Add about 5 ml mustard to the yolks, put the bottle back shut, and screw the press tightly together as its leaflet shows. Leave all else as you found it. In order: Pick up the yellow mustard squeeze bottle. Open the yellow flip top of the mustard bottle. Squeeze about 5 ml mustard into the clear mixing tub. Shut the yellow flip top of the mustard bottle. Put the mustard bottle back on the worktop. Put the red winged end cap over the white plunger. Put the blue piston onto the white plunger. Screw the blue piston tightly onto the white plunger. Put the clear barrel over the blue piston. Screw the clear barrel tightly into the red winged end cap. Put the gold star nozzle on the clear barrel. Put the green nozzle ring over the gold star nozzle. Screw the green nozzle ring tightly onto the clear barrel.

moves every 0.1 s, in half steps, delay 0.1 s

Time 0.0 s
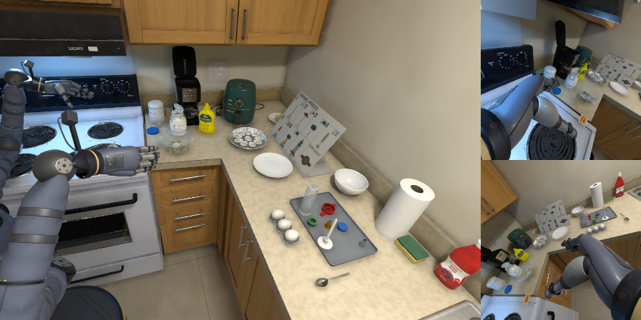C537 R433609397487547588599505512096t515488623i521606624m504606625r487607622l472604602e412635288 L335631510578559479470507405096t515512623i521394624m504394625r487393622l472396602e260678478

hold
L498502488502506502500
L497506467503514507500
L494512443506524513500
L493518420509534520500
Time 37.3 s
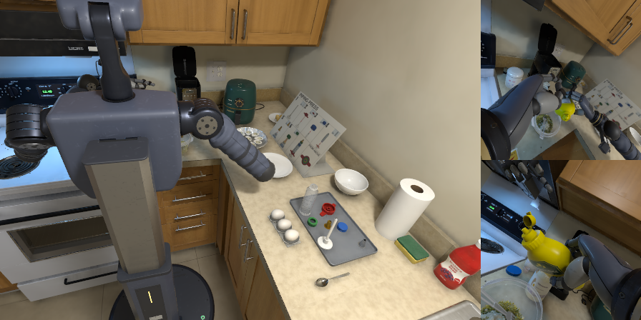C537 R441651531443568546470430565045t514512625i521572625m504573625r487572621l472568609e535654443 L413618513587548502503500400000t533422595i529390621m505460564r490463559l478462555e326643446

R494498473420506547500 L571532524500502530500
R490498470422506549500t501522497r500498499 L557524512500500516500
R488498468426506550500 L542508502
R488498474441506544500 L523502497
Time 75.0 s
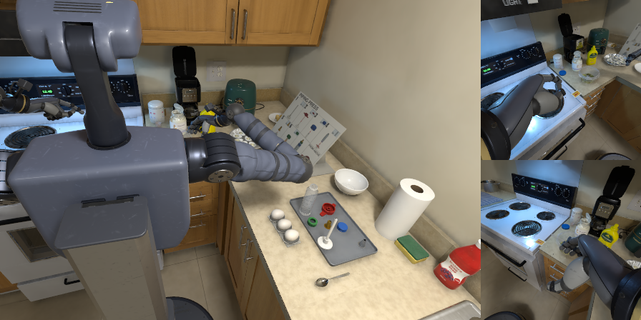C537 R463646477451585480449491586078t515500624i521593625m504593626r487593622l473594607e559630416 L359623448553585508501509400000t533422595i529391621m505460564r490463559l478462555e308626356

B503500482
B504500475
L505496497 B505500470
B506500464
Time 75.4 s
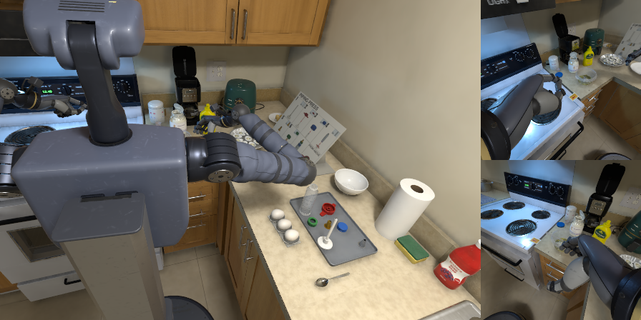C537 R472646477450585483455491589078t515500624i521593625m504593626r487593622l473594607e563630409 L366623456553585505494509401000t533422595i529391621m505460564r490463559l478462555e308626367

R501502504 L499502504500502500500 B506500458
R502502502 L499502504 B507500452
L502500500 B509500447
B509500441
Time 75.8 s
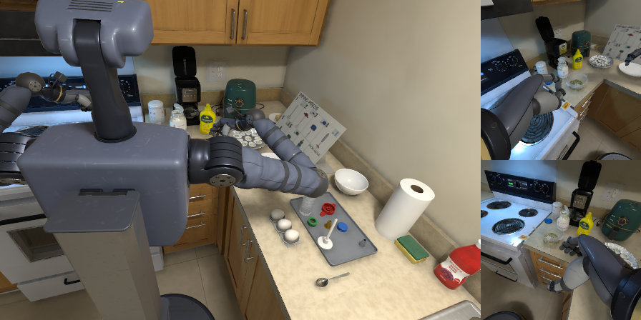C537 R490646475448585490469492595078t515500624i521593625m504593626r487593622l473594607e570630395 L382623469553585496479509403000t533422595i529391621m505460564r490463559l478462555e312626390

B510499437
L502500500 B511499433
B511499430
L502500500 B511499426
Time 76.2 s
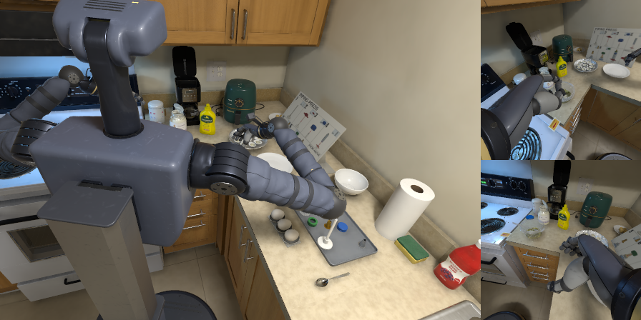C537 R514646467447585501489492599078t515500624i521593625m504593626r487593622l473594607e576630372 L407624484551585486460509409000t533422595i529391621m505460564r490463559l478462555e323626420

B512499423
R503500496 B512499421
R502500498 B513499419
B513499418
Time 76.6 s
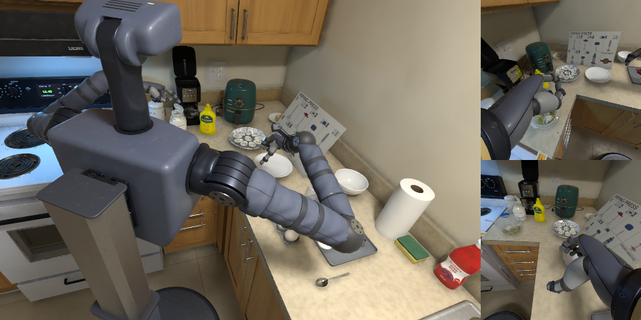C537 R540646451449585514513491599078t515500624i521593625m504593626r487593622l473594607e577630345 L441623494546585474439509421000t533422595i529391621m505460564r490463559l478462555e343626452

B513499417
B513499416
B513499416
B513499417
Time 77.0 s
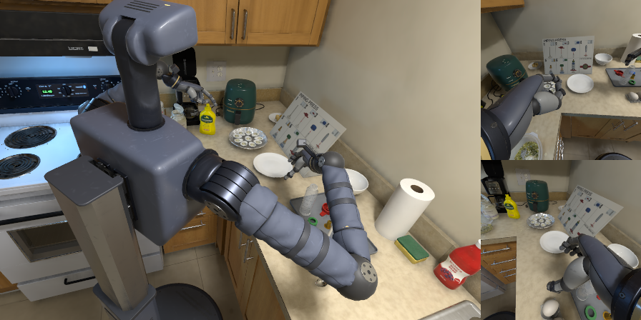C537 R563646429454585527537492592078t515500624i521593625m504593626r487593622l473594607e572630316 L477623495538585463421509439000t533422595i529391621m505460564r490463559l478462555e372626480

B513499418
B513499420
B512499423
B511499426
